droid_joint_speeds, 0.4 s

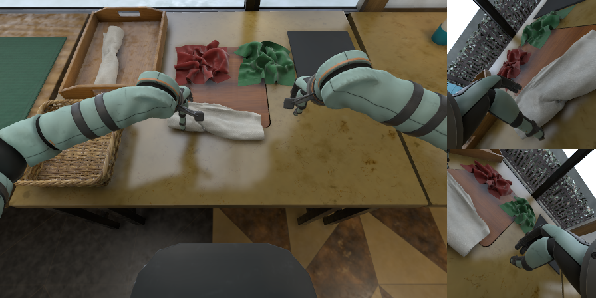R joints 55 57 -46 121 71 -102 98, 508 -180 105, -4 0 -100, 100 0 -4, 14, tips 13 26 104, 18 53 105, 3 53 105. L joints 58 43 -56 108 57 -94 93, 534 103 49, 0 1 -100, -99 11 0, 81, tips 12 10 103, 18 -88 105, 4 -90 106. Torso joints 193. Base. Head 0 52. Camera 163 0 542, 46 0 -89, 0 -100 0

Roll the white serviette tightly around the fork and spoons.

[0.00, 0.00, 0.00, 0.00, 0.00, 0.00, 0.00, 0.82, 0.000, 0.000, 0.000, 0.000, 0.000, 0.000, 0.000, 0.000, 0.000, -0.04, -0.03, -0.03, -0.05, -0.09, 0.07, -0.03, 0.00, 0.000, 0.000, 0.000, 0.000, 0.000, 0.000, 0.000, 0.000, 0.000, 0.000, 0.000, 0.000, 0.000, 0.00, 0.00]
